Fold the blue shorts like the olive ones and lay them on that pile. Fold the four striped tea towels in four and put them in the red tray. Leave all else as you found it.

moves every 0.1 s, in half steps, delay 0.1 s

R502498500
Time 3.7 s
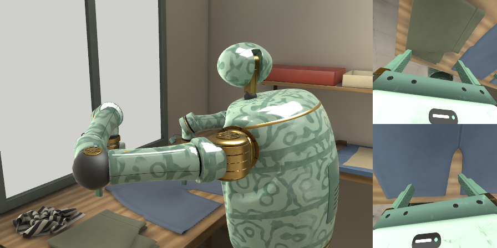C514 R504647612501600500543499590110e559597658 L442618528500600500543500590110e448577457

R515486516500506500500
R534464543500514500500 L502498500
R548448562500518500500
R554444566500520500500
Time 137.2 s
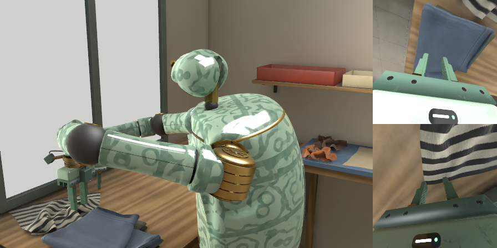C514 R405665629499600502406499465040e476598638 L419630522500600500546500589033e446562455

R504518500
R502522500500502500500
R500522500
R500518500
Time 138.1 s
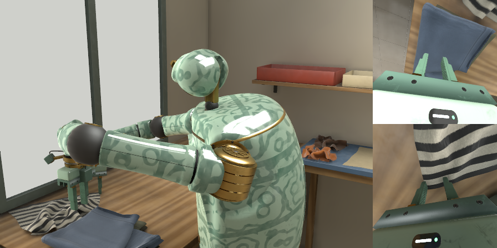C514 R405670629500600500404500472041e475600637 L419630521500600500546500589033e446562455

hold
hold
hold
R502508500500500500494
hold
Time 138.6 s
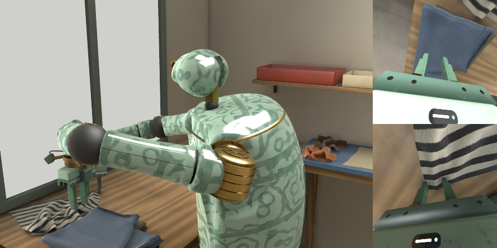C514 R405670629500600500404500472035e475600637 L419630522500600500546500589033e446562455

hold
hold
R500508500500500500494
hold
hold
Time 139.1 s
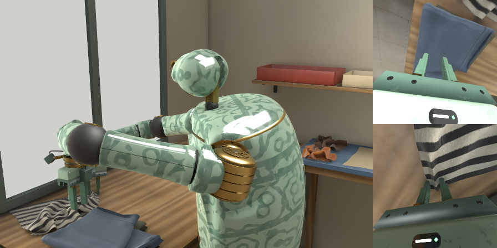C514 R405670629500600500404500472024e475600637 L419630521500600500546500589033e446562455

hold
R502508500500500502494
hold
hold
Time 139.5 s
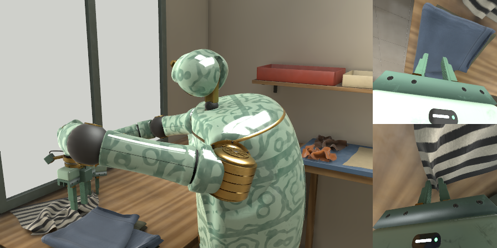C514 R405670629500600500404500472018e475600637 L419630521500600500546500589033e446562455

hold
R502508500500500498494
hold
hold
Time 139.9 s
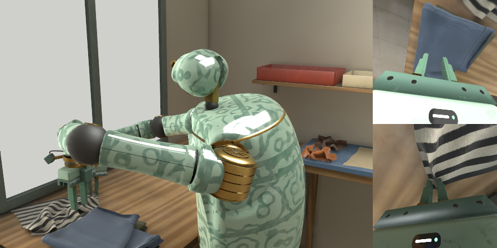C514 R405670629500600500404500472013e475600637 L419630522500600500546500589033e446562455

hold
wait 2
R500508500500500500494
R502502502500500500494
R510486508500504500500
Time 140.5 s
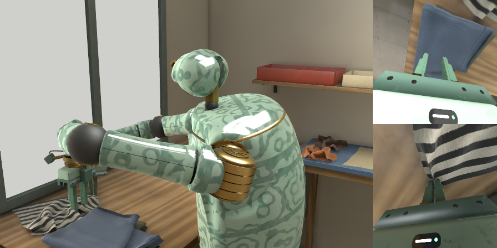C514 R405670629500600500404500473005e475600637 L419630521500600500546500589033e446562455

R517468515500510500495
R519454519498514500500
R521454521500514500500
R533466529500518500500
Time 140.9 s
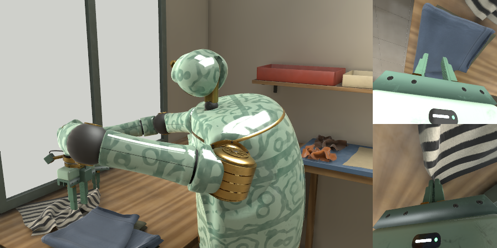C514 R408663632500600500402500480003e478597640 L419630522500600500546500589033e446562455

R547478540500522500500
R556482548498524500500
R558482550498524500500
R556482548500524500500
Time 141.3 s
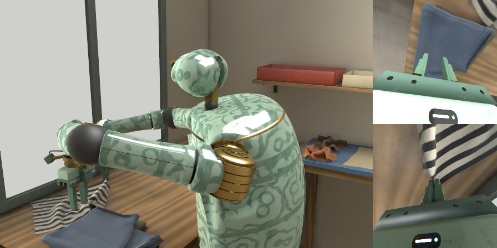C514 R418658641499600500400499495003e488593646 L419630522500600500546500589033e446562455

R556484548500524498500
R556484548500524498500
R556484548500524500500
R556482548500524500500
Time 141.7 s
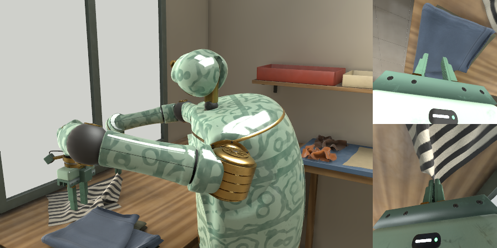C514 R430655651500600500401500513003e499587651 L419630522500600500546500589033e446562455

R554484546498522500500
R533490529500514498500
R514496512
R500498500500500500500
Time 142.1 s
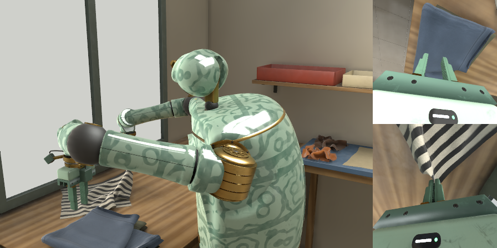C514 R438652658500600500403500526003e509582653 L419630522500600500546500589033e446562455

hold
hold
R502500500
R500500498
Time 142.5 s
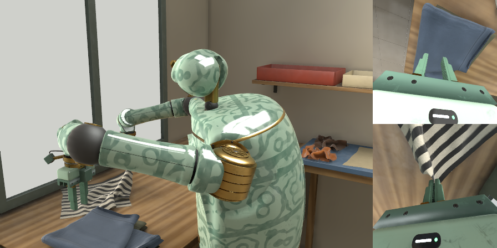C514 R438652658500600500403500525003e509582653 L419630522500600500546500589033e446562455

R496500494 B500500498
R492498490 B500499496
R490498488500498500500 B499498494
R485500484500496500500 B499498493
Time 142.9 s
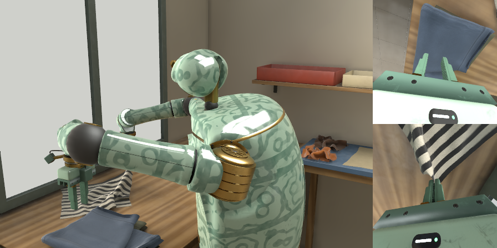C514 R438652658500600500403500526003e509582653 L419630523500600500547500588033e446562456

R481500481500496500500 B499497491
R477498477500496500500 B499497490
R473498473500496500500 B499497488
R471498469500494500500 B498496486
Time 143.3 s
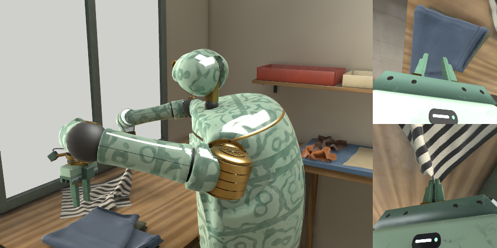C514 R438653658500600500403500525003e509584655 L420630527500600500549500587033e445562460

R469498465500494500500 B498495484
R467500465500494500500 B498495483
R463500461500494500500 B498495482
R458498457500492502500 B498495481
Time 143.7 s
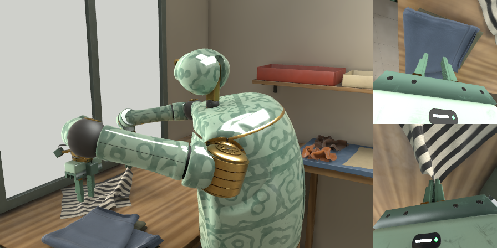C514 R438653658500600500403500526003e510587657 L421630536500600500553500585033e443562466

R458498455500492502500e458508489 B498494480
R456498453500492500500 B498494479
R452498452500492500500 B497494478
R452498450500490500500 B497494477
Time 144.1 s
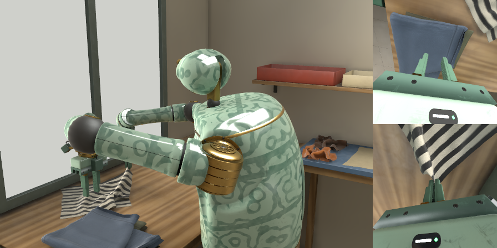C514 R438653658500600500403500525003e510590659 L424630546500600500558500581033e441562475

R450498446500490502500 B497493476
R450498448500490502500 B498493475
R448500446500490500500 B498493475
R448498446500490500500 B497493475
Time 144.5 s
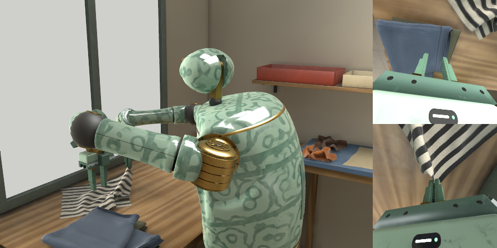C514 R438652658500600500403500525003e510593661 L427630557500600500564500577033e440562485

R448498444500490500500 B497493475
R448496446500490502500 B497493475
R448498448500490502500 B497493475
R448500446500492500500 B497493475
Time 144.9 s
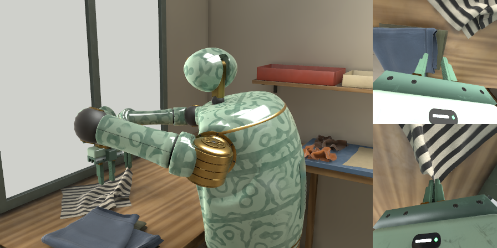C514 R438652658500600500403500525003e510595662 L432630569500600500569500572033e439562497

R452498448502492500500 B497493476
R452498448502490500500 B498493477
R452498450500490502500 B498494477
R454498452500492502500 B498494478
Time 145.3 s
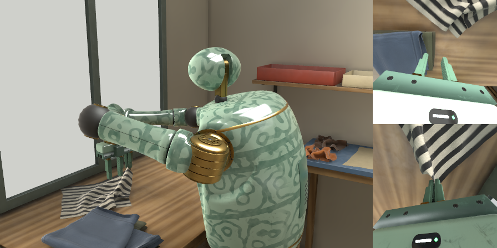C514 R438652658500600500403500525003e510596661 L437630580500600500574500567033e439562507

R456498453500492500500 B497494478
R458498455500492500500 B497494480
R461498459500492500500 B498495481
R463498461500494502500 B498495482
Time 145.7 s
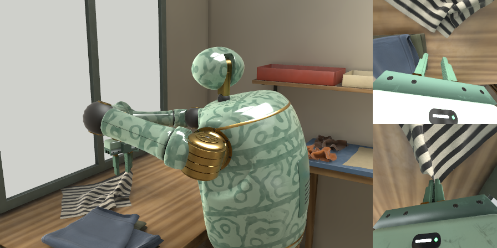C514 R438653658500600500403500525003e511597660 L442630589500600500578500562033e440562517

R465498463500494502500 B498495483
R471498469500494500500 B498495485
R473498471500494500500 B499496486
R475498473 B499497488
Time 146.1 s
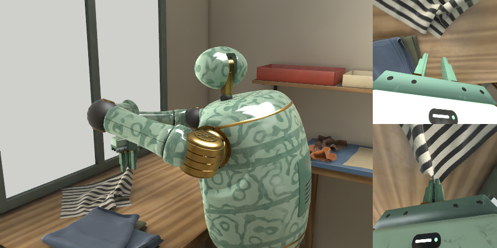C514 R439653659500600500403500525003e511597658 L447630597500600500581500558033e441562524

R477498477502496500500 B499497490
R483498481 B499498492
R487498484500498500500 B499498493
R490498490 B500499494
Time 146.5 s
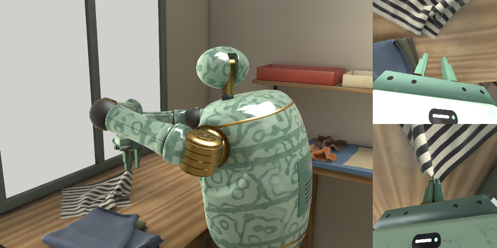C514 R439653658500600500403500526003e511597656 L449630600500600500583500556033e441562529

R494498492500498502500 B500499496
hold
R500498498500500500500
hold
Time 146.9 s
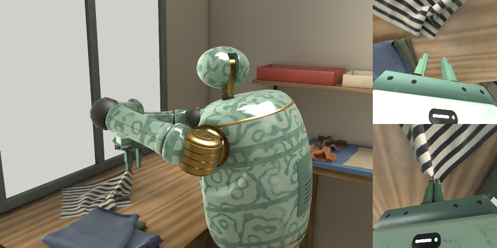C514 R439652659499600500403499526003e511597656 L450630602500600500583500555033e442562531

hold
R502500500
hold
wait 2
L488538502500512500500
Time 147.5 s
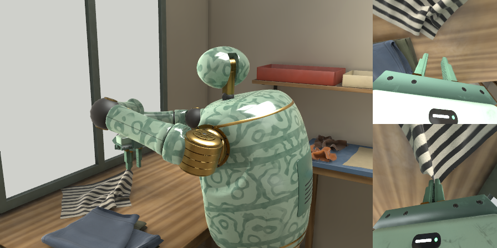C514 R439652659500600500403500526003e511597656 L450630602500600500583500555033e442562531

L474576505500524500500
L468596505500530500500
L468594505500530500500
L470594505500530500500
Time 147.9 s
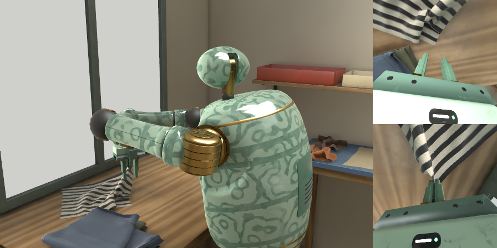C514 R439653659500600500403500526003e511597656 L445643603500600500590500543033e440573532

L472590505502528502500
L482578503502518502500
L494558500
L500536500
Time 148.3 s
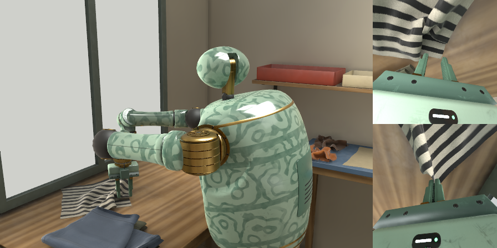C514 R439653659500600500403500526003e511597656 L440662604500600500597500526033e441587534

L502522500
L502518500
L502516500
hold
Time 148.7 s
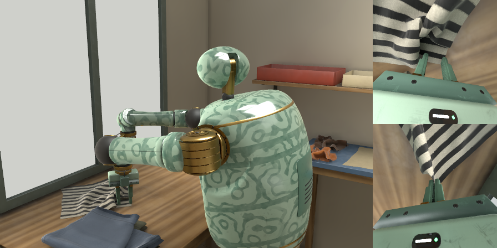C514 R439652659500600500403500526003e511597656 L440668604500600500597500526033e442592534

hold
hold
hold
L500506500500500500497
hold
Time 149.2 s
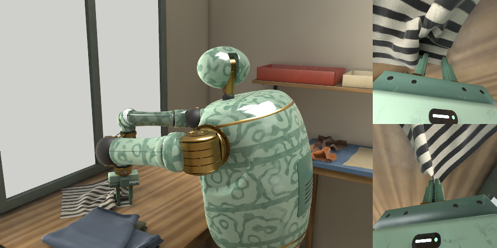C514 R439652659500600500403500526003e511597656 L440668604500600500597500526033e443592535

hold
hold
L502506498500500500495
hold
L502506498500500498495
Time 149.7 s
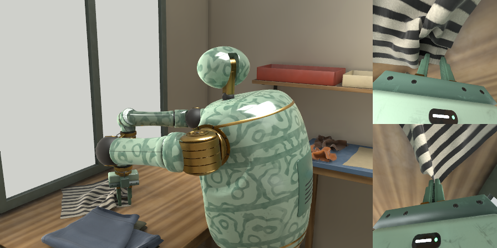C514 R439652659500600500403500526003e511597656 L440668604499600500597500526026e443592535

hold
L502506500500500500494
hold
L502506500500500500495
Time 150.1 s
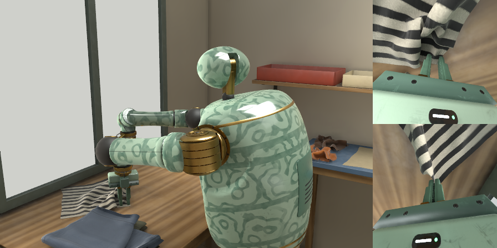C514 R439652659500600500403500526003e511597656 L439668604500600500597500526018e442592535

hold
hold
hold
L502504498500500500493
L502498498500502500493
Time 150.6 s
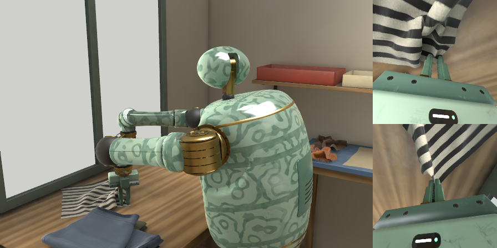C514 R439652659500600500403500526003e511597656 L440668604500600500597500526014e443592535

L504482498500504498500
L506464498500508498495
L508452496500510500500
L506452496500510500500e492464494
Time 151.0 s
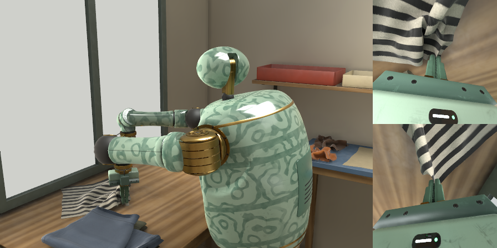C514 R439653659500600500403500526003e511597656 L440665604500600500597500523002e442590534

L504470498
hold
hold
hold
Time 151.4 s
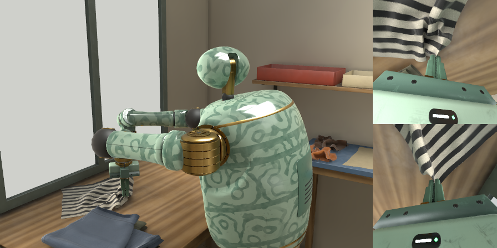C514 R439653659500600500403500526003e511597656 L441659603500600500598500519002e440585533

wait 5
R516484503 L500476498500512500500
R532470507500498500500 L498454498500524500500
R540462511 L498444498500528500500
R538464511 L498444496500528500500
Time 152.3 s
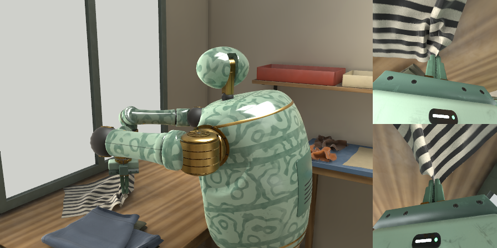C514 R442650659499600500403499525003e514596659 L441654603500600500599500511002e440583532

R536464509500498498500 L496446496500528500500
R538462509 L498446498500530500500
R538464511 L500446498500530500500
R538462509 L498444496500528502500
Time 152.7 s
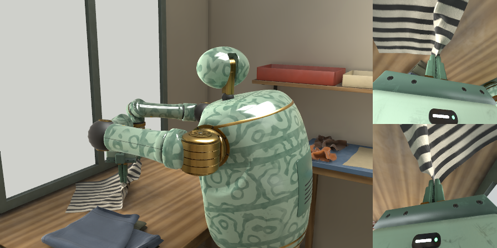C514 R450642662500600501403500524003e522592665 L440643603501600500599500489002e439578530

R534452499500504502500 L498440494500522504500
R532440489502510506500 L498436492500516506500
R529434485502512508500 L500434490502514508500
R531434485502514506500 L498434488502514508500
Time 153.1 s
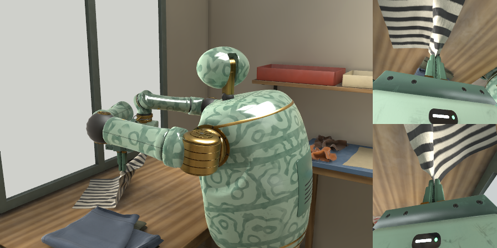C514 R457632662497600501404497527003e529587670 L440631602498600501596502473002e439571529

R531436485500514506500 L498434488502512508500
R529436485500514506500 L498434490502512508500
R529434485502514508500 L500434490502514508500
R529432485502514508500 L500434488502514508500
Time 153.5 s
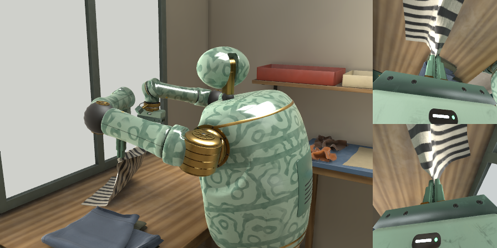C514 R463618659492600503407492536003e536579673 L439617599492600503593509464002e438563525

R527430483504510508500 L507432484504510508500
R525428479504504510500 L515428481504504510500
R525428477504502510500 L517426479504502510500
R527426477504504510500 L519426479504502512500
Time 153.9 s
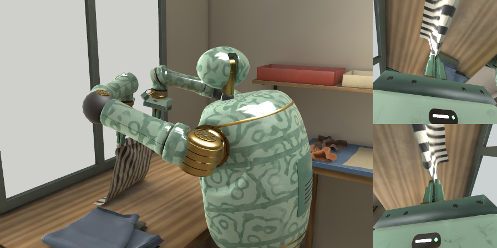C514 R468604655486599507411484542003e541571675 L440602596486599507589516458002e439554521

R525426479504504510500 L519426479504504512500
R527426479506502510500 L517424477504504510500
R525426477506502510500 L517426479506502510500
R523430479504502510500 L517432481504502510500
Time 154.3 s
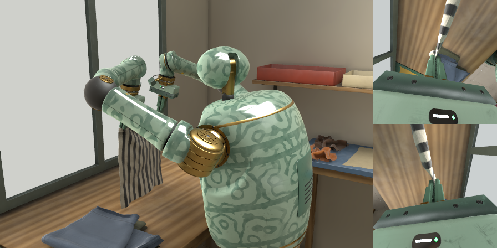C514 R474588651478597511413476543003e546562674 L444586592478597511587524456002e442543515

R516456485502502508500 L512454488502502506500
hold
hold
hold
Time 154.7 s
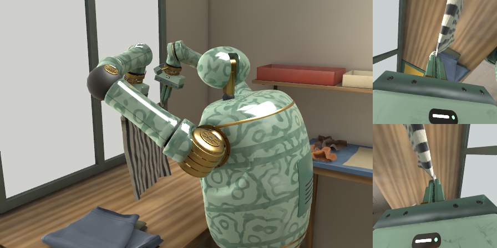C514 R477579648473595514415470544003e548556673 L447577589474596514585529456002e445537512

R502498500
hold
R502498500
hold
